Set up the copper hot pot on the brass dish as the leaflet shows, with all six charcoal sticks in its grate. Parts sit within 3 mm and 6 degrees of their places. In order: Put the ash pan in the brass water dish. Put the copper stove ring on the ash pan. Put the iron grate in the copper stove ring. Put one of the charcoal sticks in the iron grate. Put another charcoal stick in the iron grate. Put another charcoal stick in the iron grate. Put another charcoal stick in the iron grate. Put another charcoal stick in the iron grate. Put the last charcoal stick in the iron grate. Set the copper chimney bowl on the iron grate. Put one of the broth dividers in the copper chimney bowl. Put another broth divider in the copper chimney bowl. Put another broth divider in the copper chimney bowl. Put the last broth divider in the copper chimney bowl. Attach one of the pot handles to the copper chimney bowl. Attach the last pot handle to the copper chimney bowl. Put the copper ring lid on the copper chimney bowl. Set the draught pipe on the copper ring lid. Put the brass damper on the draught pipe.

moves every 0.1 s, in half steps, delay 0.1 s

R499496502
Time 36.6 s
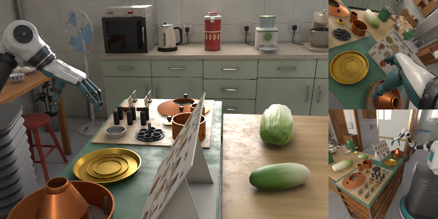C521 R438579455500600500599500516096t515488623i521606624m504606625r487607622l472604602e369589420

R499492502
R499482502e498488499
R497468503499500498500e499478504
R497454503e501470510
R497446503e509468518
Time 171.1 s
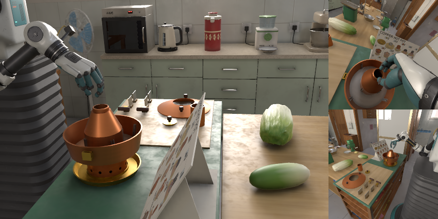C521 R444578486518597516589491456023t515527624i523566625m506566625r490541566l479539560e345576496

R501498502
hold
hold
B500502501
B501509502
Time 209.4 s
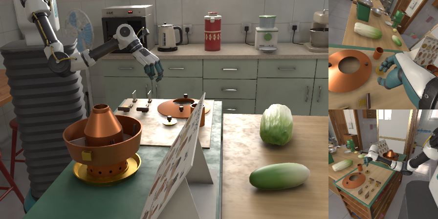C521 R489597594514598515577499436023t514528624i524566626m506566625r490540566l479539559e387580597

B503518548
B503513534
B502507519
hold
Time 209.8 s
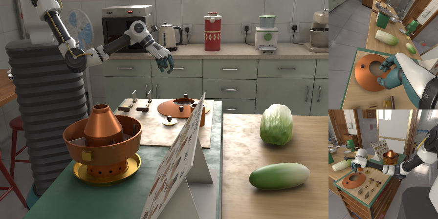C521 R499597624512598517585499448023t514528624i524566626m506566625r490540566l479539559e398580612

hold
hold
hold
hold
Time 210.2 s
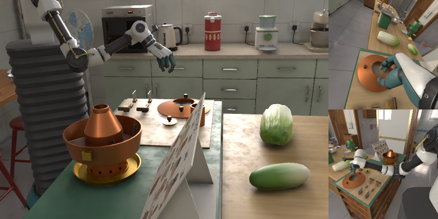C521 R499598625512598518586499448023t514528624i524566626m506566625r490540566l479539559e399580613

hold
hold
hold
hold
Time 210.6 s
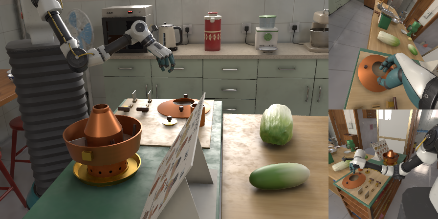C521 R499597626512598517586499448023t514528624i524566626m506566625r490540566l479539559e399580614

R486510508496494501500
R469524517492488502500
R447542525489478505500
R435552529487474506500
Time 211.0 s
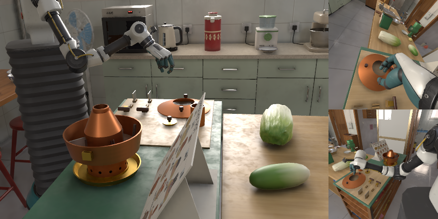C521 R497600627511598516587498451023t514528624i524566626m506566625r490540566l479539559e396581614

R425560529485470506500
R423564530485470506500
R431566530485470506500
R444564530487472506500
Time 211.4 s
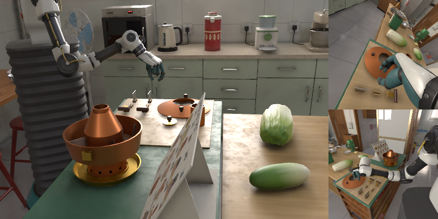C521 R484611632505600508595498468023t514528624i524566626m506566625r490540566l479539559e384586615

R464554527489478505500
R478542519491484505500
R489524511
hold
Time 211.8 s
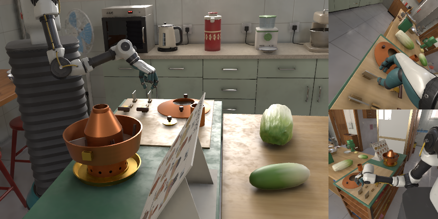C521 R476622636500600501599500483023t514528624i524566626m506566625r490540566l479539559e375590619

hold
R501496502
hold
hold
hold
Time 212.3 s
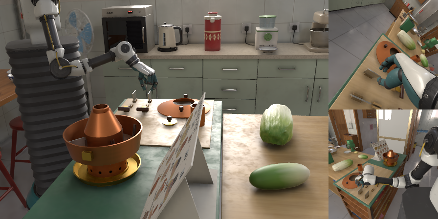C521 R475623636500600500599500484023t514528624i524566626m506566625r490540566l479539559e375590620

hold
R501498502
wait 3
R501518518t501505500i500494500m500495500
R504538530500502500500
R504544528t500505500i500493500m500495500
R502530514t500505500i500493500m500495500
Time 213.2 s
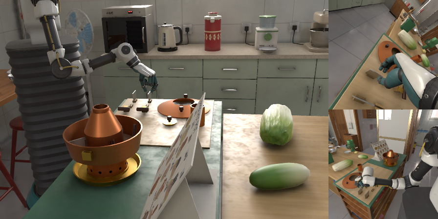C521 R476627639500600500599500484016t515531624i524562626m506562625r490540566l479539559e375592624

R499514502t500504500i500493500m500495500
Rt500504500i500493499m500495500
Rt500505500i499494499m500495500
Rt500505500m500495500
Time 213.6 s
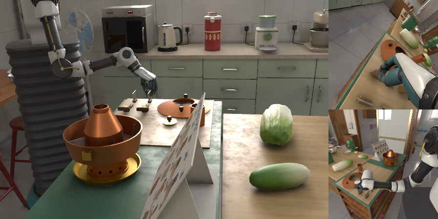C521 R476631640500600500599500484004t515536624i524554626m506556625r490540566l479539559e374592627

Rt500503499i499498499m500499499
Rt501508497i499495498m500497498r500500498l500500499
Rt501515494i498492496m500495496r500500497l500500497
Rt502516493i498491496m500494496
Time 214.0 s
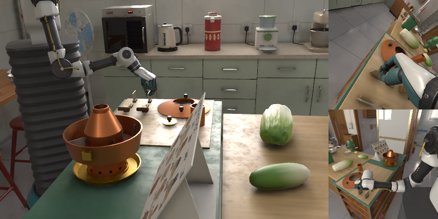C521 R476631640500600500599500484000t515538625i524552626m506553625r490540565l479539559e374592627

Rt501516494i497490496m499493497r500500497l501500497
Rr500500497l501501498
R501490502l501501498
R501482502t502516494m500494497r500500497l500500498
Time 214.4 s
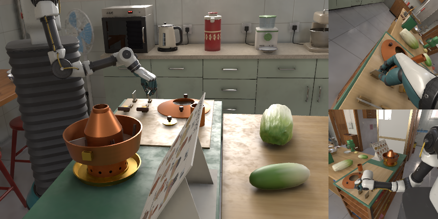C521 R476631640500600500599500483000t515539624i524552625m506552624r490540562l479539555e374592627

R506466498500496500500
R512454492500492500500r500501497l500500498
R533438476502482499500
R552430463504472501500
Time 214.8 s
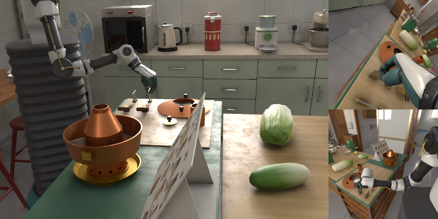C521 R477626640500600500599500486000t515539624i523551625m506552624r491540559l479539553e376591625

R565422444504464501500r499501498l500501499
R571422434505460503500
R570424422505460503500
R565428420505462503500r500502499l500501499
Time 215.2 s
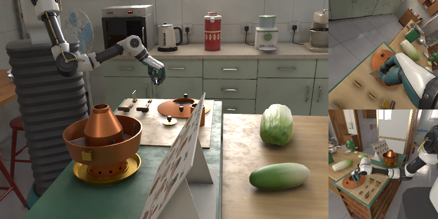C521 R488613630499600502600501507000t515539624i523551625m507552624r490541557l479541552e389581607

R559428413504462501500
R556426410506462500500
R547426408506464500500
R540426414506466500500
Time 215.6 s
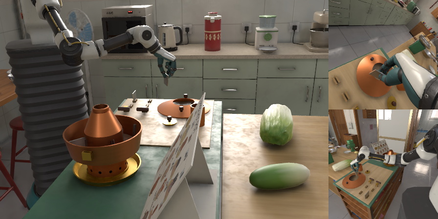C521 R500600614496600505595502532000t515539624i523551625m507552624r490543556l478542551e401564591

R524434431504470501500
R515444450504476499500
R505468474
R499484490500496500500
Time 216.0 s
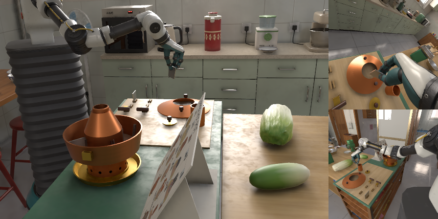C521 R507588600495600507587501550000t515539624i523551625m507552624r490543556l478542551e410552589

hold
hold
hold
hold
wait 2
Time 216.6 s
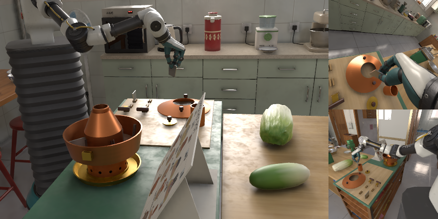C521 R507587598494600507586501552000t515539624i523551625m507552624r490543556l478542551e411551589

R495496504
hold
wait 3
B499498499
B498495498
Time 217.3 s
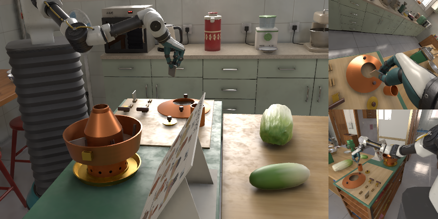C521 R507587598494600507586501552000t515539624i523551625m507552624r490543556l478542551e411551588

B496490497
B494486496
Rt503516494m499495498 B492481495
B491478493
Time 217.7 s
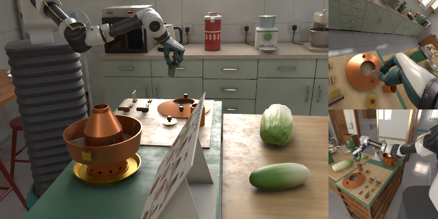C521 R506587594494600507586501551000t515539624i523551625m507552624r490543556l478542551e410551584

B489474492
B487472491
B486469491
B486467490
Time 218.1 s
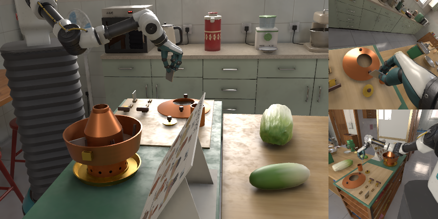C521 R503587579494600508587501549000t515539624i523551625m506553625r490543556l478542551e407550572

B484463488
B483462488
B483460488
R496496499 B483460488
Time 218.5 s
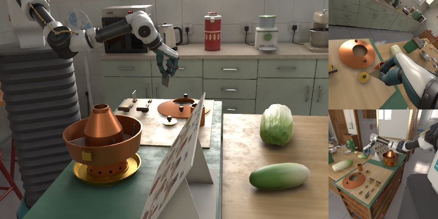C521 R499587558495600508589501546000t515539624i523551625m506553625r490543556l478542551e403551554

B482459487
B482459487
B482459487
B482460487
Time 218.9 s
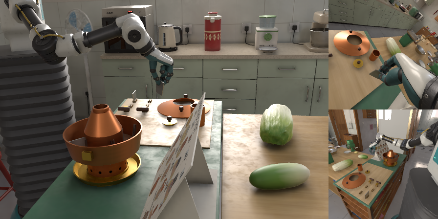C521 R493587534495600508590501543000t515539624i523551625m506553625r490543556l478542551e397551533

B483461488
B484462488
B485465489
B485467490
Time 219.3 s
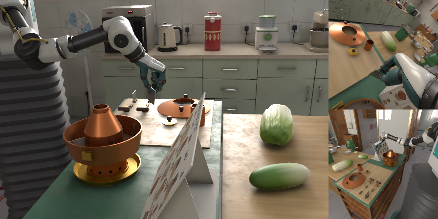C521 R487587511495600508592501540000t515539624i523551625m506553625r490543556l478542551e391551514

B486469491
B488473491
B490476492
B492480494
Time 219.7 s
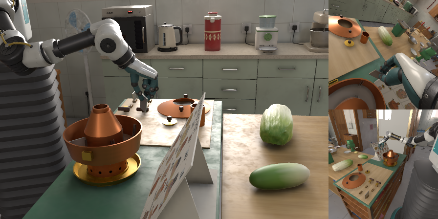C521 R481587493496600508593501537000t515539624i523551625m506553625r490543556l478542551e385551499

B493483495
B494487496
B496491497
B498495499
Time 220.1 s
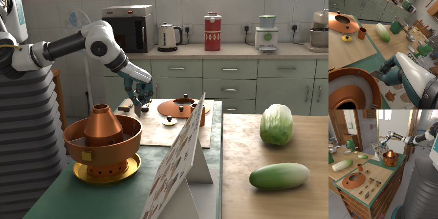C521 R478587483496600508593501536000t515539624i523551625m506553625r490543556l478542551e382551490

hold
hold
hold
hold
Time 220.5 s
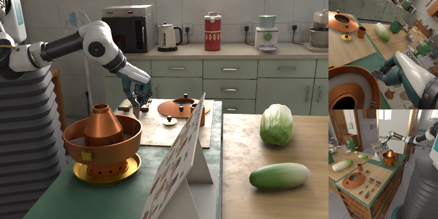C521 R477587482496600508593501536000t515539624i523551625m506553625r490543556l478542551e381551489

hold
R486500481502496499500
R477504461503490497500
R459510437503486497500
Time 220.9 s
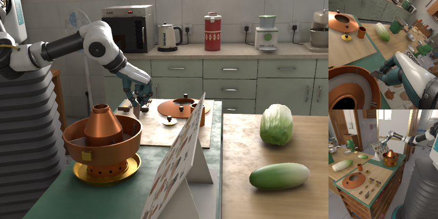C521 R477587481496600509593501536000t515539624i523551625m506553625r490543556l478542551e381550489

R450514427505484496500
R440524426505484496500
R441532438505484496500
R454538463503488497500
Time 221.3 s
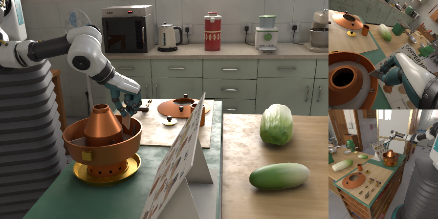C521 R469591468497599512589498545000t515539624i523551625m506553625r490543556l478542551e378544483

R473534485502492499500
R487522499
hold
hold
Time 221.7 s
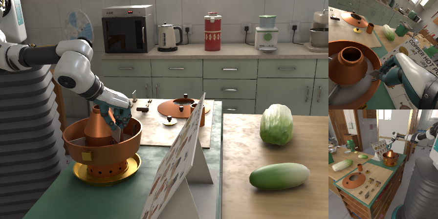C521 R463598462497599513586496551000t515539624i523551625m506553625r490543556l478542551e377544482

hold
hold
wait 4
R497496505499500498500
R498500507
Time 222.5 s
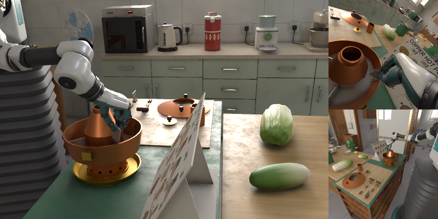C521 R463598462497599513586496551000t515539624i523551625m506553625r490543556l478542551e377544483

R498504507
R496508507499500498500
R495508505
R497506503500500500500
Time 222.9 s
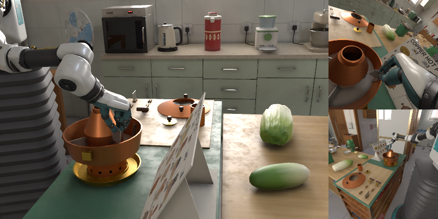C521 R463600463498599513586495551000t515539624i523551625m506553625r490543556l478542551e376545483

R498504501503500503500t502516495
R499502502507500504500
R499500502508500506500
R497500503508500506500
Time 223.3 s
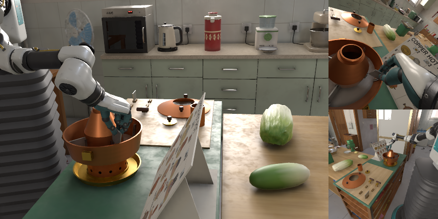C521 R463601463496599516586495550000t515539624i523551625m506553625r490543556l478542551e378545484

R497500503503500503500
R494502508498500499500
R492504508493500496500
R490504509490500494500
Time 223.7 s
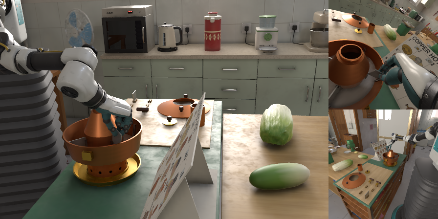C521 R463602463495598517586496551000t515539624i524552625m506553625r490543556l478542551e382546486

R491504511492500494500
R493506510492500494500
R494506510494500493500
R494508508492500494500
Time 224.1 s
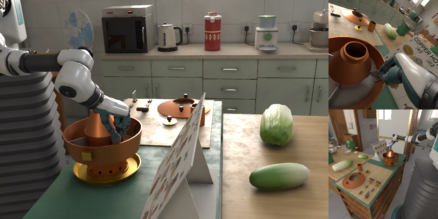C521 R462604464498599512586495551000t515539624i523552625m506553625r490543556l478542551e375546483

R494506508492500494500
R494508508493500496500
R495506505495500495500
R495506505495500495500
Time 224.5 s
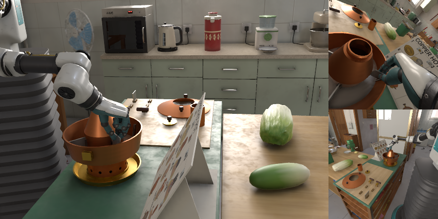C521 R462606465502600507586495551000t515539624i523552625m506553625r490543556l478542551e370546481

R495508505495500495500
R496508507495500495500
R496508507
R495508505498500499500
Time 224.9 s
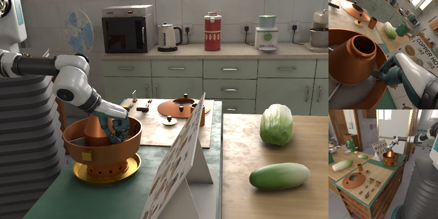C521 R461609465505600504586494552000t515539624i523552625m506553625r490543556l478542551e368546480

R497508505498500499500
R497508503
R497508503
R499510502
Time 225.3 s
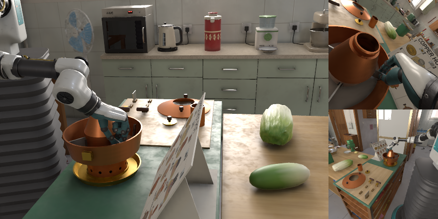C521 R461611466505600503585494552000t515539624i524552625m506553625r490543556l478542551e367547480

R499506502
R499502502
hold
hold
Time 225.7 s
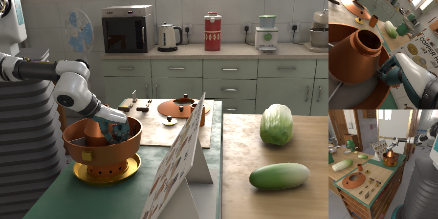C521 R461613466505600503585494552000t515539624i524552625m506553625r490543556l478542551e367548481

hold
hold
R499498502
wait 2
R499496502t502512496i499493498m500496498
R499494502t500504498i500498499m500498499
Rt500499500i500501500m500501500
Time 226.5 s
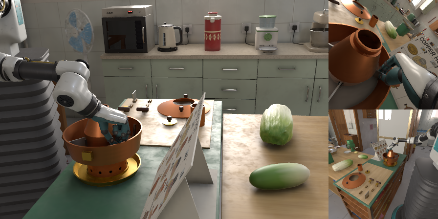C521 R461612466505600503585494552000t515539624i524552626m506553625r490543556l478542551e367548481

R499490502t500497500i500505500m500503500
R499472502t500495500i500506500m500505500
R501452504500502500500t500488500i499513500m500512500r500498504l500499504
R518440512500512500500t500491500m500510500l500499503
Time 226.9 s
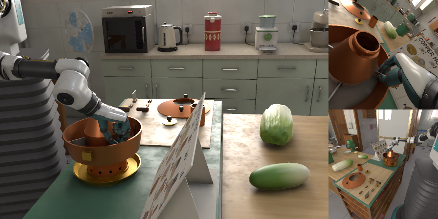C521 R461610465505600503586494552007t515535624i524557626m506557625r490543556l478541551e367547480

R539440520501522502500t500495500i500507500r500498507l501498506
R559444531501532502500r500500504l500500503
R565454540501538502500r500500504l500500503
R565464548500544500500l500500502
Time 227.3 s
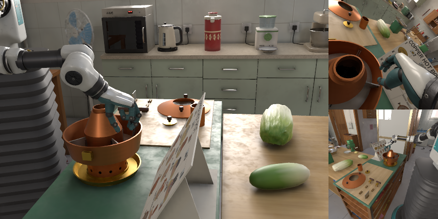C521 R469600469505600502592495538023t515528624i524566626m506566625r490541563l478540557e368546480

R560474552500546500500r500500502
R552484558501546502500r500500502
R544496560501544502500l501500501
R537506566499544502500r500499501
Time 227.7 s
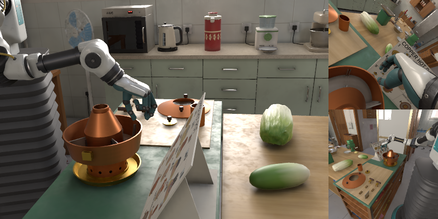C521 R480596479504600502599496510023t515528624i524566626m506566625r490541565l478540558e375556489

R530516570498544501500
R524522576498544501500l500499501
R517530576500544500500
R511534582501544502500
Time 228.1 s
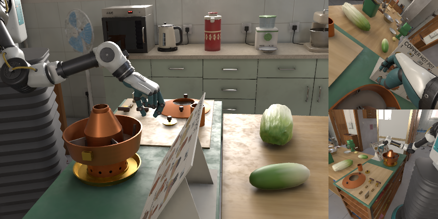C521 R486599492503600501598497481023t515528624i524566626m506566625r490540566l479539559e382567504

R505540584501544502500
R498542588499544502500
R492546591499544502500
R487544595498544501500
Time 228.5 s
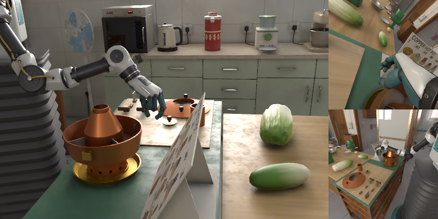C521 R487608508502600500589498454023t515528624i524566626m506566625r490540566l479539560e386577523

R484542590500542500500
R482534578500534500500
R482526561501526502500
R489512534499514502500
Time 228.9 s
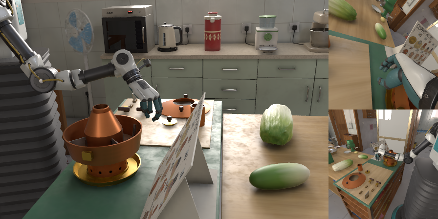C521 R485616524502600500574499433023t515528624i524566626m506566625r490540566l479539560e386582542

hold
hold
hold
hold
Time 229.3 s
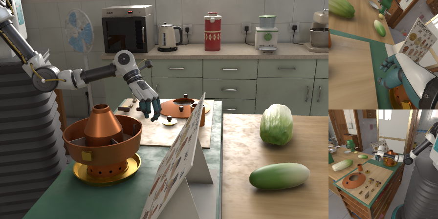C521 R484617527501600500571499430023t515528624i524566626m506566625r490540566l479539560e386582547

hold
R496496501
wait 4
R498496501 B499499505
B496497513
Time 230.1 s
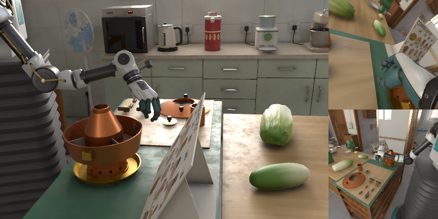C521 R483617527501600500571499430023t515528624i524566626m506566625r490540566l479539560e386582547

B493495523
B490492533
B488490542
B485488551
